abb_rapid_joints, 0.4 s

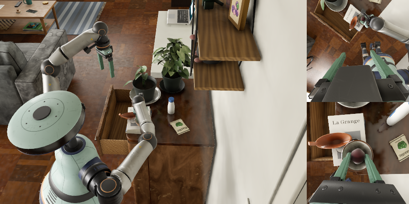R joints 89 -16 -89 48 79 -71 -155, 534 167 893, 28 23 -93, 64 -77 0, 43. L joints 164 18 -144 59 -26 115 -159, 382 232 1288, 0 0 -100, 0 -100 0, 80. Torso joints 284. Camera -210 -835 2139, 48 58 -67, 75 -66 -3
T_ROB_R: MoveAbsJ [88.9,-15.8,-89.0,48.0,79.5,-71.2,-154.7], vmax, fine, tool0;
T_ROB_R: g_MoveTo 43.1;
T_ROB_L: MoveAbsJ [164.0,17.9,-144.4,59.1,-26.3,115.1,-159.5], vmax, fine, tool0;
T_ROB_L: g_MoveTo 80.0;
Set_torso [283.6];

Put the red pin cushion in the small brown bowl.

T_ROB_R: MoveAbsJ [87.8,-15.9,-89.5,47.9,78.8,-70.3,-154.6], vmax, fine, tool0;
T_ROB_R: g_MoveTo 41.3;
